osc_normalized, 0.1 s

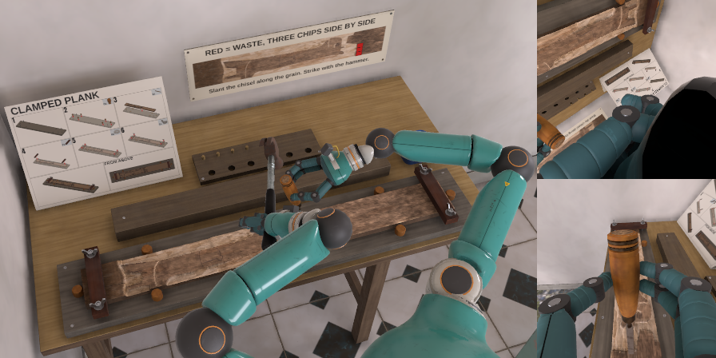R 525 -243 218, 51 77 -39, 83 -55 0, 24, tips 0 -22 145, 12 19 146, -12 20 146. L 494 -45 315, 80 6 -59, 44 62 65, 0, tips 0 3 139, 12 33 61, -12 32 60. Base. Camera -7 528 1376, 40 -50 -77, -78 -62 0

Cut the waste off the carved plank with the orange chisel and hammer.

[-0.002, -0.002, 0.002, 0.000, 0.000, 0.000, 0.85, 0.000, 0.000, 0.000, 0.000, 0.000, 0.000, 0.000, 0.000, 0.000, 0.000, 0.000, 0.000, 0.000, 0.000, 0.000, 1.00, 0.000, 0.000, 0.000, 0.000, 0.000, 0.000, 0.000, 0.006, 0.000, 0.000, 0.000, 0.000]
